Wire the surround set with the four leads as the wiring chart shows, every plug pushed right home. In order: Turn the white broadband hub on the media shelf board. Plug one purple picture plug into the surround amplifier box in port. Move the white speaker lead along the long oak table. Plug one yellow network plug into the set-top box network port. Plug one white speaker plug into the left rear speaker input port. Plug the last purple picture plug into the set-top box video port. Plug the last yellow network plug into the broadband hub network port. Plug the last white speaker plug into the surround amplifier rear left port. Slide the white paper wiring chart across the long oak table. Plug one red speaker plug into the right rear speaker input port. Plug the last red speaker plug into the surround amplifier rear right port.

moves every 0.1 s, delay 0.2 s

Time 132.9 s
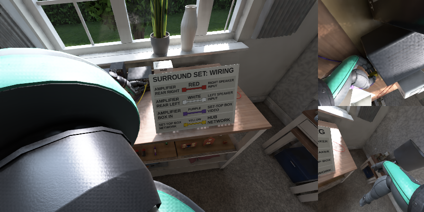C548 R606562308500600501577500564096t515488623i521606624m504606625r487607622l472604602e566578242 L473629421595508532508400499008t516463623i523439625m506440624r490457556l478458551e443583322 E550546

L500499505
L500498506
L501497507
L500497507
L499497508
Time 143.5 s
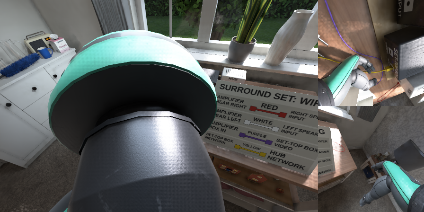C547 R629562247500600500598500517096t515488623i521606624m504606625r487607622l472604602e561578210 L558625400598517493517402496022t515471624i524435625m506434626r490460566l479461560e476592326 E580546

hold
L493499499502502501500
L485499499504504503500
L474499498507507505500
L465498498509510507500
L458497497511512508500
L457497497511513508500
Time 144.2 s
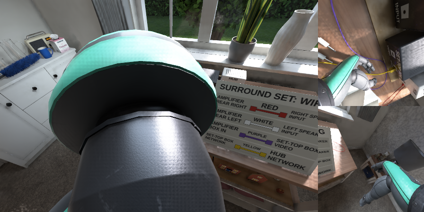C547 R629562247500600500598500517096t515488623i521606624m504606625r487607622l472604602e561578210 L550625399596523487521403487022t515471624i524435625m506434626r490460566l479461560e472591325 E580546

L457498497511513508500
L457497497512512507500
L458497497512512508500
L463496498511512508500
L479494502511512508500
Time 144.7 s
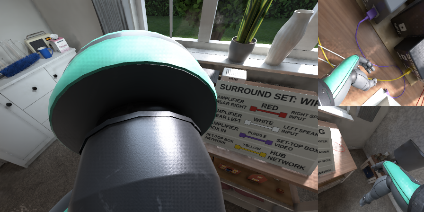C547 R629562247500600500598500517096t515488623i521606624m504606625r487607622l472604602e561578210 L527625397587541473529412461022t515471624i524435625m506434626r490460566l479461560e459586322 E580546

L497492507512512508500
L518489514512513508500
L533487518511513508500
L540486519511512508500e515486533
L541486519512511508500
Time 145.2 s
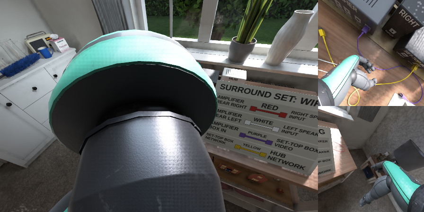C547 R629562247500600501598500517096t515488623i521606624m504606625r487607622l472604602e561578210 L523621401573559465529428437022t515471624i524435625m506434626r490460566l479461560e454581324 E580546

L540486519512512508500
L539485518512512508500
L530487514512512508500
L517489509512511508500
L495493500512512507500
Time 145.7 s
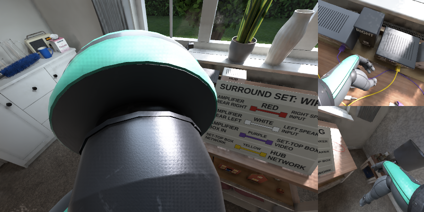C547 R629562247500600500598500517096t515488623i521606624m504606625r487607622l472604602e561578210 L544614411553578466521449416022t515471624i524435625m506434626r490460566l479461560e466572343 E580546

L476496492512512507500
L463499487512512508500e468500480
L460499485512512508500e466499476
L459500485512512508500e465498472
L459500485512512508500
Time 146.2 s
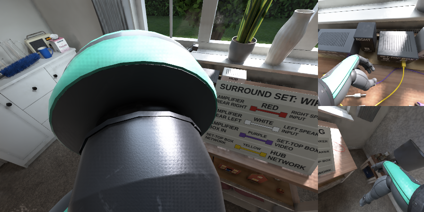C547 R629562247500600500598500517096t515488623i521606624m504606625r487607622l472604602e561578210 L532613408534591475507472404022t515471624i524435625m506434626r490460566l479461560e455570337 E580546

L459500485511512508500
L459500484511512508500e474501464
L460500484511512508500e481509459
L462501485510511508500e487513457
L471501489508509506500e492509467
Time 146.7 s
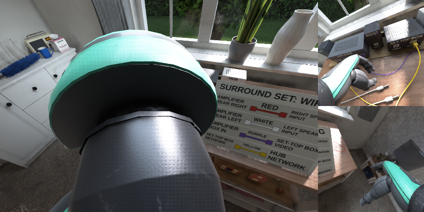C547 R629562247500600500598500517096t515488623i521606624m504606625r487607622l472604602e561578210 L512613401518598489490491401022t515471624i524435625m506434626r490460566l479461560e441570323 E580546

L481501493505506504500e496506478
L491501497e499504489
hold
L500500500500500500500
hold
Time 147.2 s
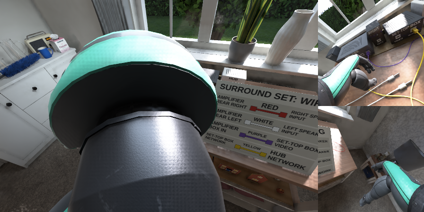C547 R629562247500600500598500517096t515488623i521606624m504606625r487607622l472604602e561578210 L500614398510599498478500402022t515471624i524435625m506434626r490460566l479461560e437574308 E580546

hold
L501504499
L503510498
L505519497500499500500
L506525495
L506528494
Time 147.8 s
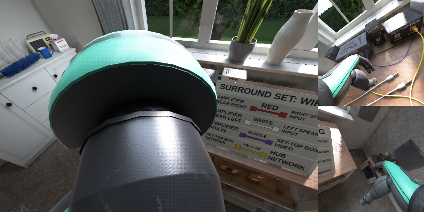C547 R629562247500600500598500517096t515488623i521606624m504606625r487607622l472604602e561578210 L501617397510599498478500402022t515471624i524435625m506434626r490460566l479461560e438575307 E580546

L506527495500499500500
L505521496
L503514497
L501507498
hold
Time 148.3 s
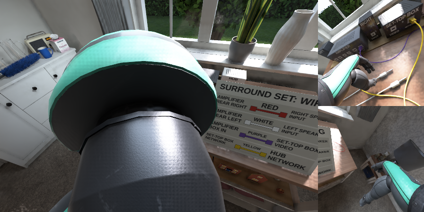C547 R629562247500600500598500517096t515488623i521606624m504606625r487607622l472604602e561578210 L504630395510599498480500402022t515471624i524435625m506434626r490460566l479461560e441580304 E580546

hold
hold
L504503500
L508507500501501500500
L512511499
L514513499501501500500
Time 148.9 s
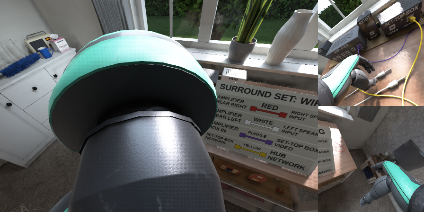C547 R629562247500600500598500517096t515488623i521606624m504606625r487607622l472604602e561578210 L505632394510599498480500402022t515471624i524435625m506434626r490460566l479461560e442581304 E580546

L511513499
L506512500501501500500
L502511499
L500510500
L500508500
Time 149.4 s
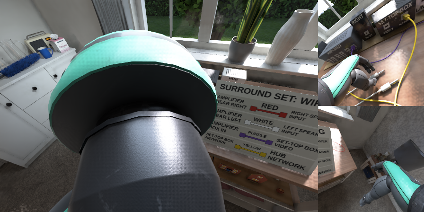C547 R629562247500600500598500517096t515488623i521606624m504606625r487607622l472604602e561578210 L510638394510599499478502402022t515471624i524435625m506434626r490460566l479461560e446584305 E580546

L500506500
hold
hold
L499502498t500499500m500501500
L499501497t500494499i500502500m500503499r500500499l500500499
Lt501490497i499505499m500505498r500500497l500500497
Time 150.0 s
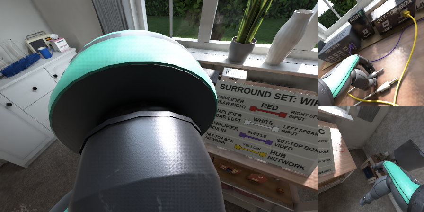C547 R629562247500600501598500517096t515488623i521606624m504606625r487607622l472604602e561578210 L510641394510599500478502402021t515471624i524435625m506434625r490460566l479461560e447585304 E580546

Lt501488497i499506499m500506498l501500497
Lr500500497
Li500504499m500504499r500500497l501499497
Lt500493498i500505499
Lm499505499r500500497l500500498
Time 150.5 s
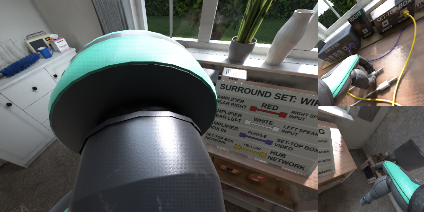C547 R629562247500600500598500517096t515488623i521606624m504606625r487607622l472604602e561578210 L510641393510599500478502402010t516463623i523438625m506439624r490460563l479461557e446585303 E580546

L500499500t501492498r500500497l500500498
L500493500l500500498
L500485500t501491497i499505498r500499498l500499498
L500475500
L500468500e492491505
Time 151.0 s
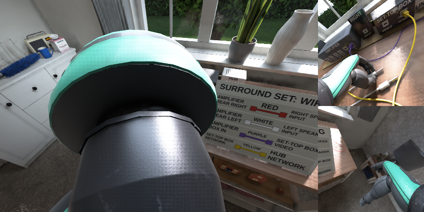C547 R629562247500600500598500517096t515488623i521606624m504606625r487607622l472604602e561578210 L510640393510599500478502402009t516464623i524439625m506440624r491460558l479460553e446585303 E580546

L500471500t501490497m500505498r499499499l500499499e493491506
L501479500e495494505
L500490500
Lr500498499
L500499500
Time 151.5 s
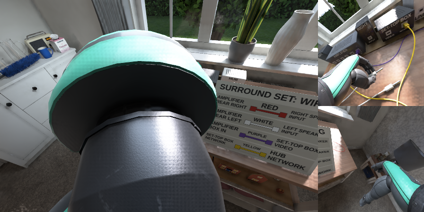C547 R629562247500600501598500517096t515488623i521606624m504606625r487607622l472604602e561578210 L510627393510599500478502402009t516463623i523439625m506440624r490459557l478459551e443581306 E580546

hold
L501499500500499499500
L505495501499497499500
L510489502499495499500
L519480504498491499500
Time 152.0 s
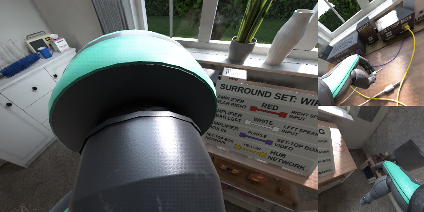C547 R629562247500600500598500517096t515488623i521606624m504606625r487607622l472604602e561578210 L511626394511599499480501402009t516463623i523439625m506440624r490457556l478459551e444582306 E580546

L527473506497487499500
L532467507496484498500
L534464507496483498500
L534464507496483498500e533500540
L533465507496483498500
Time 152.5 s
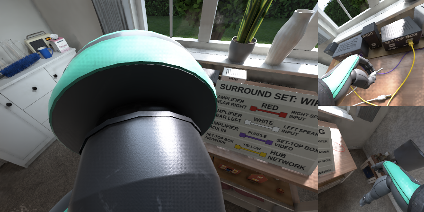C547 R629562247500600500598500517096t515488623i521606624m504606625r487607622l472604602e561578210 L523613396514599497501497400009t516463623i523439625m506440624r490457556l478459551e452586315 E580546

L532466506496484498500
L530469506496486499500
L522476505497489499500
L514484503498493499500
L507492501499497500500
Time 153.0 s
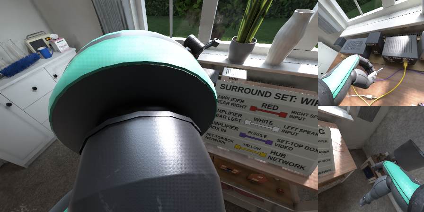C547 R629562247500600500598500517096t515488623i521606624m504606625r487607622l472604602e561578210 L539596399518598495529490405009t516463623i523439625m506440624r490457556l478459551e471584335 E580546

L502497500500499500500
hold
hold
Lt500490497
B497502501
